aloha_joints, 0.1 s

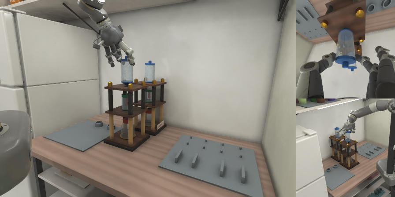R joints -31 6 10 108 -43 45 -48, 569 321 424, 59 9 -80, -13 99 2, 54, tips 0 -40 175, 30 97 176, 0 37 178, -30 101 174. Torso joints 799. Base. Camera 187 -419 417, 56 80 -21, 82 -57 2
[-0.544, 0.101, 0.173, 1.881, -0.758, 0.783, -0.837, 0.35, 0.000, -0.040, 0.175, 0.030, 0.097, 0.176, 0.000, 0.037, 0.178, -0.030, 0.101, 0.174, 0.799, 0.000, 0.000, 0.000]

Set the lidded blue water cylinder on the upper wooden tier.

[-0.544, 0.103, 0.172, 1.891, -0.763, 0.770, -0.822, 0.26, 0.000, -0.023, 0.172, 0.030, 0.096, 0.176, 0.000, 0.012, 0.171, -0.030, 0.108, 0.170, 0.799, 0.000, 0.000, 0.000]
